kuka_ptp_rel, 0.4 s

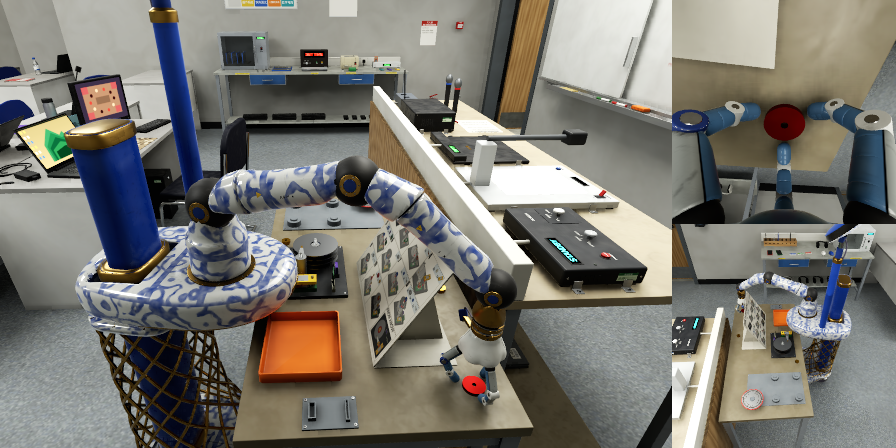R joints 6 69 -11 59 12 53 -5, 655 -121 809, 0 -1 -100, 98 -21 0, 58, tips 0 -37 139, 32 18 139, -32 19 139. Torso joints 577. Base. Camera 452 -749 1512, -13 87 -47, 99 15 0

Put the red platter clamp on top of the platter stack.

PTP_REL {A1 0.09, A2 1.10, A3 0.06, A4 -1.15, A5 -0.01, A6 0.32, A7 0.14}
GRIP(58.7)
